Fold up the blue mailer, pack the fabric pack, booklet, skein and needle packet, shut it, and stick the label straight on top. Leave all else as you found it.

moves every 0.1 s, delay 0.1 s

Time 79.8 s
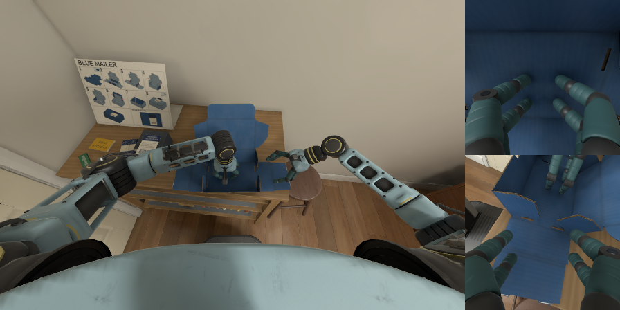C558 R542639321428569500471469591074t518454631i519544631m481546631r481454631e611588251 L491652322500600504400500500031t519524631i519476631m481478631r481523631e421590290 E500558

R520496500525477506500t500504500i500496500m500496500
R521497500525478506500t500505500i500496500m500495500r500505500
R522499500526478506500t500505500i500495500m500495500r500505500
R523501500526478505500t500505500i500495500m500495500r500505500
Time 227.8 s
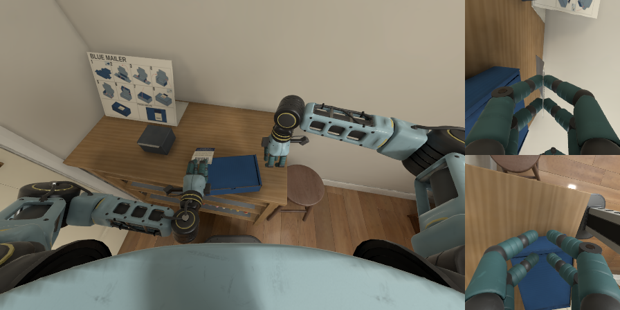C558 R534625321500600492501492400010t519487631i519513631m481513631r481487631e600563287 L474621315501529596500404529000t519507631i519495631m481495631r481507631e399592274 E500558

L557498480499496500500e561547488
L556498480499495500500e561546474
L554498481499495500500e561541465
L550498482499496500500e557533462
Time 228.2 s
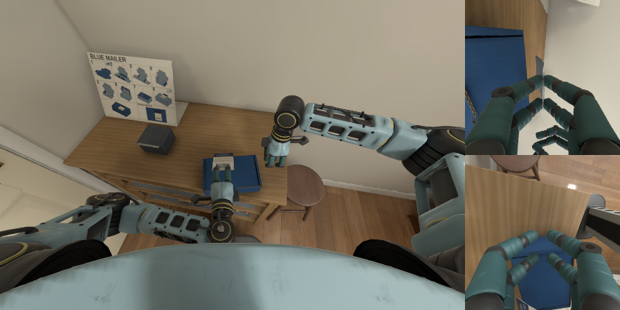C558 R534625321499600492501492400010t519487631i519513631m481513631r481487631e600563287 L494621308494531595498405531000t519507631i519495631m481495631r481507631e421609267 E500558

L534498488e538520471
L517498494e518508485
hold
L499500499
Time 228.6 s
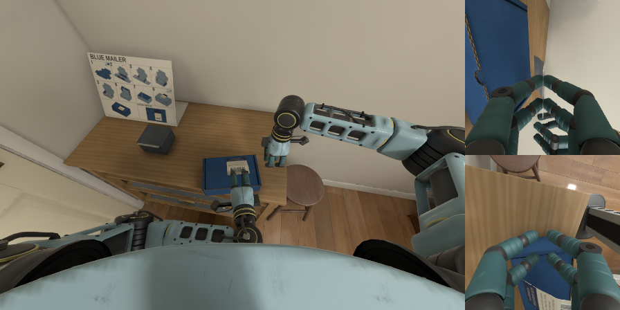C558 R534625321499600492501492400010t519487631i519513631m481513631r481487631e599563288 L502620306492532595498405531000t519507631i519495631m481495631r481507631e431613260 E500558

hold
hold
hold
L499500499
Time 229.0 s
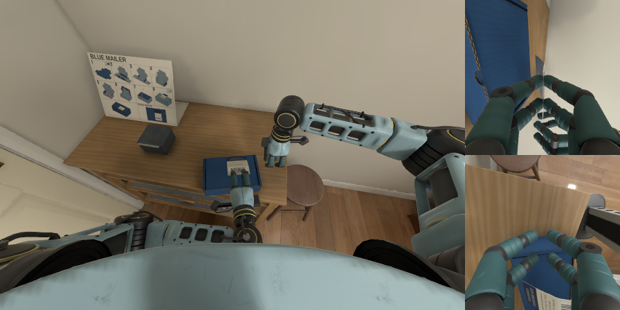C558 R534625321499600492501492400010t519487631i519513631m481513631r481487631e600563287 L502621305493531595498405531000t519507631i519495631m481495631r481507631e431613260 E500558

L498500500
hold
hold
hold
R488499506500498499500t500501500i500499500m500499500r500501500 L498505501500499500500
